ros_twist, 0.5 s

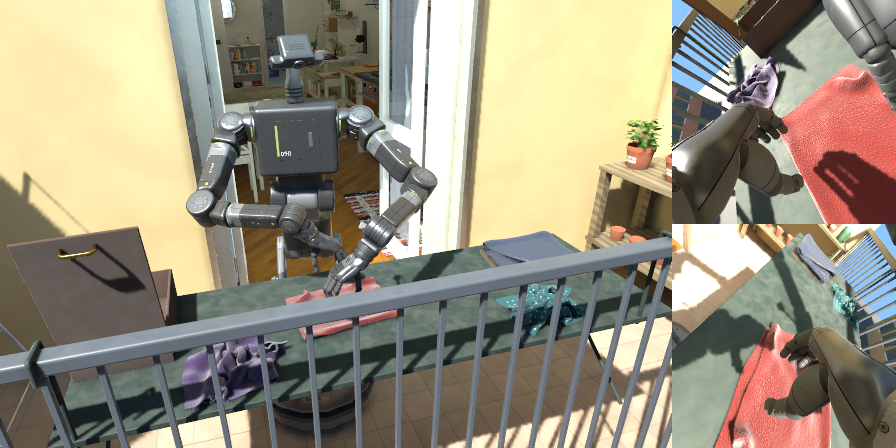R 341 88 854, 0 0 -100, -22 98 0, 61, tips 15 9 124, 21 84 125, 4 85 125, -13 85 121, -27 88 109. L 511 132 855, 0 0 -100, -21 98 0, 61, tips 15 -8 125, 21 -85 125, 4 -85 125, -12 -85 121, -28 -88 109. Base. Camera 1681 104 1623, -91 1 -42, 3 100 -4

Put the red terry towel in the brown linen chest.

right_twist: {linear: {x: 0.003, y: 0.002, z: -0.002}, angular: {x: 0.00, y: 0.00, z: 0.00}}
right_gripper: {position: 0.061}
right_thumb: {thumb_x: 0.000, thumb_y: 0.000, thumb_z: 0.000}
right_index: {index_x: 0.000, index_y: 0.000, index_z: 0.000}
right_middle: {middle_x: 0.000, middle_y: 0.000, middle_z: 0.000}
right_ring: {ring_x: 0.000, ring_y: 0.000, ring_z: 0.000}
right_little: {little_x: 0.000, little_y: 0.000, little_z: 0.000}
left_twist: {linear: {x: 0.003, y: 0.002, z: -0.002}, angular: {x: 0.00, y: 0.00, z: 0.00}}
left_gripper: {position: 0.062}
left_thumb: {thumb_x: 0.000, thumb_y: 0.000, thumb_z: 0.000}
left_index: {index_x: 0.000, index_y: 0.000, index_z: 0.000}
left_middle: {middle_x: 0.000, middle_y: 0.000, middle_z: 0.000}
left_ring: {ring_x: 0.000, ring_y: 0.000, ring_z: 0.000}
left_little: {little_x: 0.000, little_y: 0.000, little_z: 0.000}
cmd_vel: {linear: {x: 0.000, y: 0.000}, angular: {z: 0.000}}
